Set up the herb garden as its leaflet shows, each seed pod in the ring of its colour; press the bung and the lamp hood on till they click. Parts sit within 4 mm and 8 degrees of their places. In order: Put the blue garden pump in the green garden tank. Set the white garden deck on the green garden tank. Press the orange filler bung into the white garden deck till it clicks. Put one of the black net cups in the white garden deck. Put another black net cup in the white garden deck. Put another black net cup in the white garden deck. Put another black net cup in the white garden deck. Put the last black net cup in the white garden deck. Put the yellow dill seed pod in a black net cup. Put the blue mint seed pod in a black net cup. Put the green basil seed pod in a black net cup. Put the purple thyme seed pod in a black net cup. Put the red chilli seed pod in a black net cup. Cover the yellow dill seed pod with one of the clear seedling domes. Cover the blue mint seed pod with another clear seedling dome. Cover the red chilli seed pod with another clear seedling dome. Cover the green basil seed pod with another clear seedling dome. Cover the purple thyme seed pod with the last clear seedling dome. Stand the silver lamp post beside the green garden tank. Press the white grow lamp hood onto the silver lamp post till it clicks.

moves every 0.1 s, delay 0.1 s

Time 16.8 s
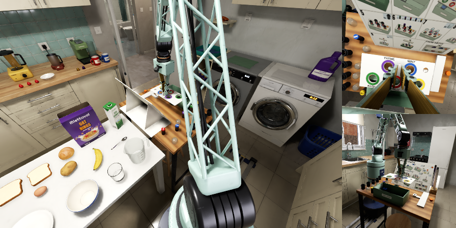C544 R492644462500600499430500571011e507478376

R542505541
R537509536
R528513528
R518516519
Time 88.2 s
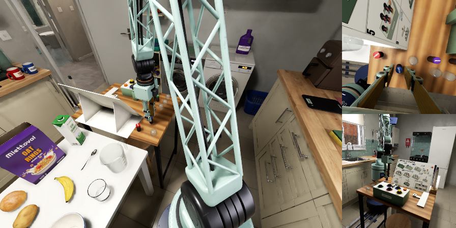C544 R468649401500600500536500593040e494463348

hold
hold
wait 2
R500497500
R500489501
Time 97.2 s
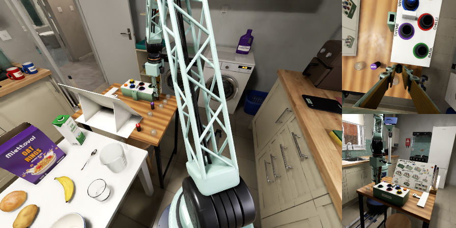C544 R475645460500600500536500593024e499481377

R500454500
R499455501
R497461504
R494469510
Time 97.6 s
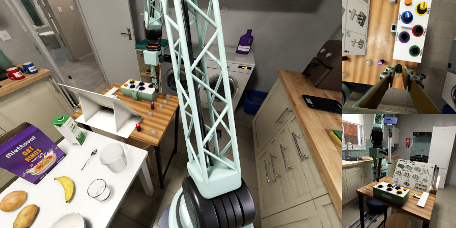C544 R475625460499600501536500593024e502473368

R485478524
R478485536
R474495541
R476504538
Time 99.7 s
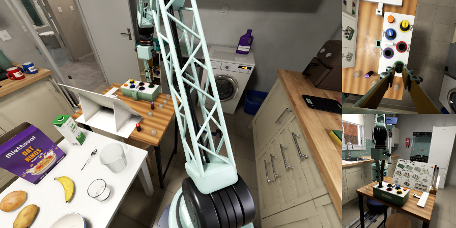C544 R462628482500600499536501593024e494488383

R500516500
R500513499
R500510500
R500507500
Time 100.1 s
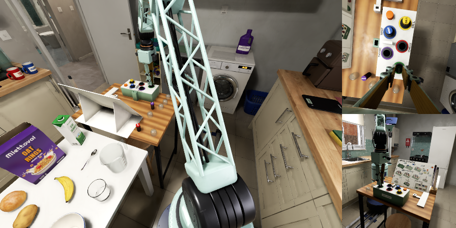C544 R462635482500600499536501593024e493490385

R500505500
hold
hold
hold
R500500500500500500516
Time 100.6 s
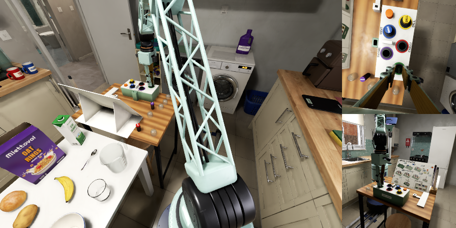C544 R462636482500600500536500593024e493491386

hold
hold
hold
hold
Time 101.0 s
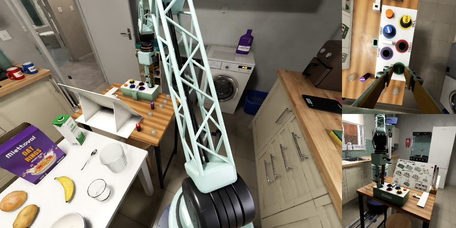C544 R462636482500600500536500593040e493491386

hold
R500497500
R500490500
R501481498
R501475495
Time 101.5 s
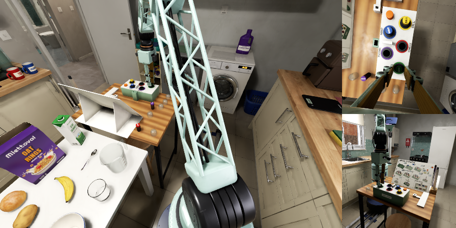C544 R462634481500600500536500593040e493490385

R502478485
R504487469
R506496454
R507502444
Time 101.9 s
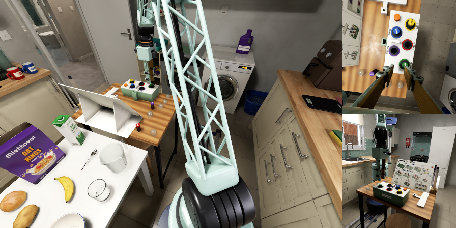C544 R463626472499600500536500593041e495483377

R507509441
R507514443
R507518450
R506521458
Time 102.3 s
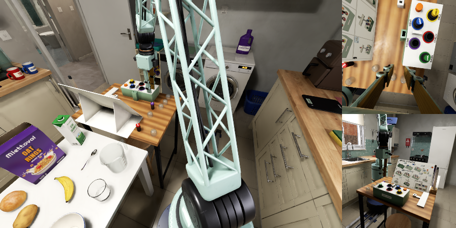C544 R466631448499600502536499593041e497471363

R504523470
R502524483
R501520493
R500514499
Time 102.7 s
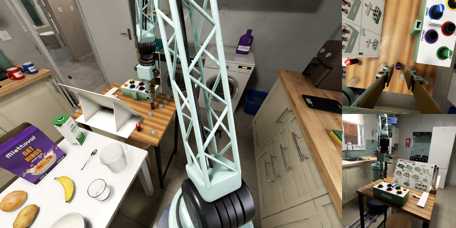C544 R468641437499600501536499593041e496469360

R500507500
hold
hold
R500500500
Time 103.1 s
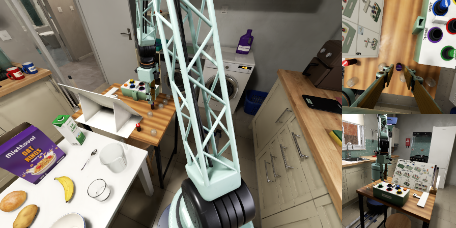C544 R468643437500600500536500593040e495471363

hold
R500504500
R499511499
R499515499
R500514499
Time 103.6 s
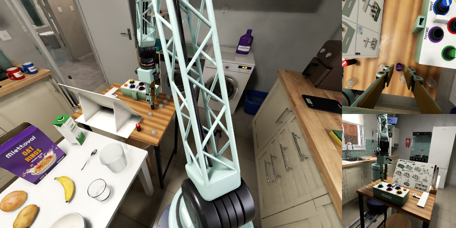C544 R467645437500600500536501593041e495472364

R500508500
hold
R500501500
hold
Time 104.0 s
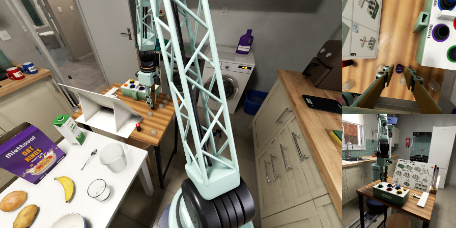C544 R467649437500600500536501593041e494474366

hold
R500499500500500500480
hold
R500500500
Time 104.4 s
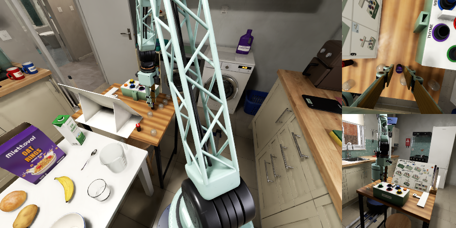C544 R467649437500600500536500593040e494474366

hold
hold
hold
R500496500
R500488500
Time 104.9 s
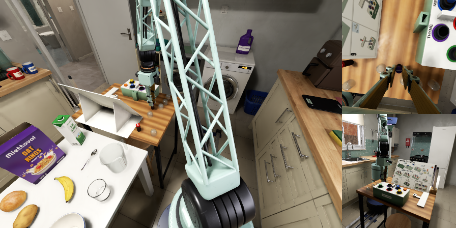C544 R467649437500600500536500593024e494474366

R498474503
R494460509
R488452519
R480452532
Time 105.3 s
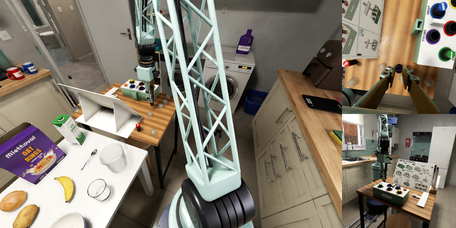C544 R466639438499600500536500593024e496470361

R473458543
R469468550
R468480552
R469491549
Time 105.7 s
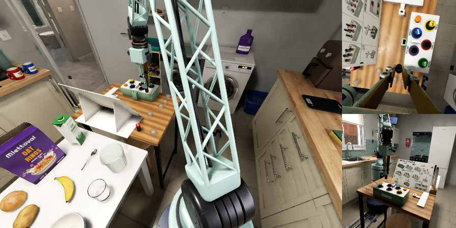C544 R456620455500600499536501593024e493472364

R474502540
R481511529
R489515517
R495514507
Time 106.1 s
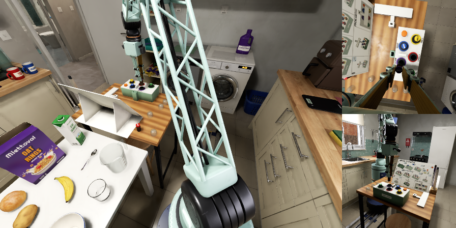C544 R446620472501600498536502593024e486484375

R499509502
hold
hold
hold
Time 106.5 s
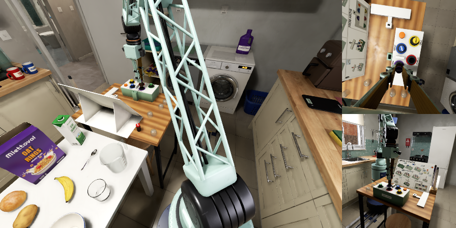C544 R444624474500600500536500593024e485485377

hold
R500501500
R500503500
R500504500
R500505500
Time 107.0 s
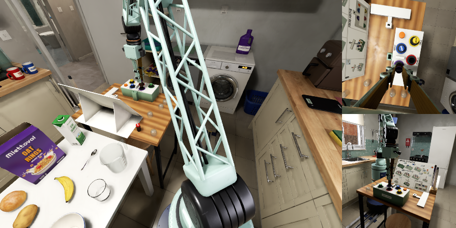C544 R444624473500600500536500593024e485485377

R500505500
R500507500
R500510500
R500514500
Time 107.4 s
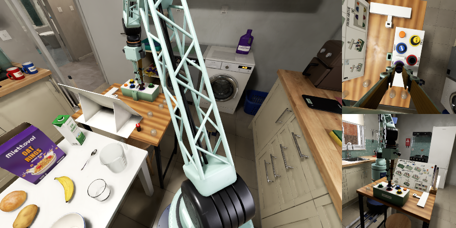C544 R444627473500600499536501593024e485486378

R500516500
R500516500
R500514500
R500511500
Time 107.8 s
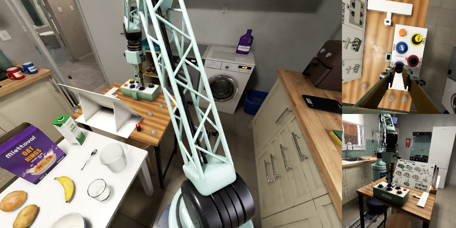C544 R444633473500600499536501593024e484489380

R500507500
R500504500
R500502500
R500501500
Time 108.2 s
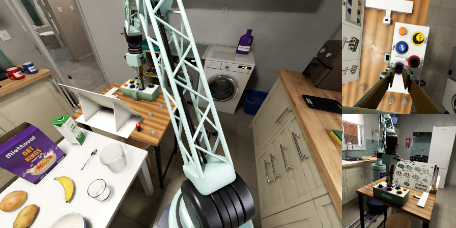C544 R444637473500600500536501593024e483490381

hold
hold
R500501500500500500515
hold
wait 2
